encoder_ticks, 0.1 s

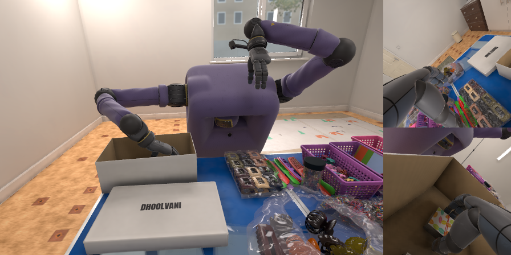R joints 136 79 -115 120 123 -63 -65, 501 -299 28, -1 0 -100, -7 100 0, 56, tips 17 4 106, 26 76 107, 7 76 107. L joints 149 14 -64 114 94 -115 99, 477 25 315, 0 0 -100, -100 0 0, 83, tips 17 11 104, 26 -92 107, 7 -92 107. Torso joints 9. Camera 1147 -211 409, -94 2 -34, 4 100 -4
3597,2947,736,3408,3446,1337,1312,56,17,4,106,26,76,107,7,76,107,3742,2208,1320,3340,3118,742,3174,83,17,11,104,26,-92,107,7,-92,107,9

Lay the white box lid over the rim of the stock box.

3632,2951,767,3410,3469,1289,1340,58,17,3,106,26,78,106,7,78,106,3745,2218,1291,3343,3109,779,3174,83,17,11,104,26,-92,107,7,-92,107,8
